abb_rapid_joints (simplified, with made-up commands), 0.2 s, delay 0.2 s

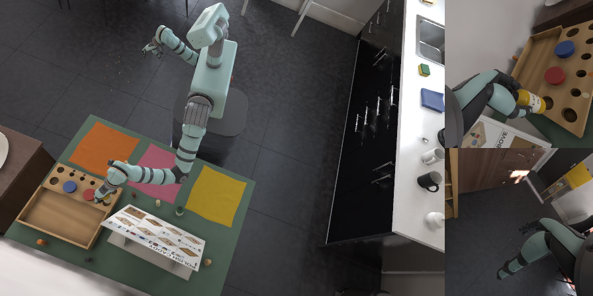R joints 10 13 2 131 65 -138 62, 379 -252 921, -16 0 -99, 99 0 -16, 81, tips 13 -10 103, 18 89 104, 3 90 105. L joints 2 36 38 110 55 -115 64, 344 599 953, -1 0 -100, -61 -79 1, 30, tips 12 -16 104, 18 -59 105, 3 -59 105. Torso joints 298. Base. Camera 4 854 2214, -9 -44 -89, -97 -17 19
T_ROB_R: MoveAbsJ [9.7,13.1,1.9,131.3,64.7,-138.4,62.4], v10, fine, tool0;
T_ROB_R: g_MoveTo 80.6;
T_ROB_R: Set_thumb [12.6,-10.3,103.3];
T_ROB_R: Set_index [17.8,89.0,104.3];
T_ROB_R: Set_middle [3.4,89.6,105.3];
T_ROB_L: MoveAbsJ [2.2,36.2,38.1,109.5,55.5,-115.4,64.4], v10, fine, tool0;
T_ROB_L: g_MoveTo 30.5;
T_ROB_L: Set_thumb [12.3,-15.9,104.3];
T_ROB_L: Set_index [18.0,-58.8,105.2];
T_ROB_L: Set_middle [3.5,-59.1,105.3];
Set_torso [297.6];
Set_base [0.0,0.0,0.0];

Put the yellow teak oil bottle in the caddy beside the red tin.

T_ROB_L: MoveAbsJ [1.4,35.0,34.7,103.9,48.3,-103.1,59.4], v150, fine, tool0;
T_ROB_L: g_MoveTo 15.6;
T_ROB_L: Set_thumb [13.2,-37.8,98.6];
T_ROB_L: Set_index [16.7,-44.3,101.2];
T_ROB_L: Set_middle [4.0,-50.6,102.9];
